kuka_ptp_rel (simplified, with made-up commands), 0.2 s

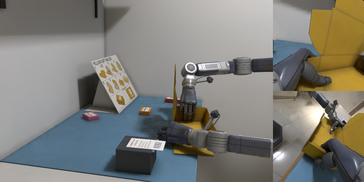R joints 25 82 -87 47 117 -77 -77, 589 -115 844, 0 -2 -100, -6 100 -2, 4, tips 14 36 124, 21 55 124, 4 55 123, -12 60 120, -28 62 109. L joints 40 40 -58 65 107 -28 -25, 666 110 845, 30 -81 -49, -90 -8 -42, 36, tips 29 2 124, 22 -51 126, 5 -48 112, -12 -85 122, -27 -87 109. Torso joints 492. Base. Camera 609 1221 1253, 18 -96 -21, -98 -18 1

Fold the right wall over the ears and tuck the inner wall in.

R: PTP_REL {A1 -0.63, A2 0.50, A3 -0.93, A4 0.32, A5 -1.27, A6 0.28, A7 1.25}
R: GRIP(0.0)
L: GRIP(21.6)
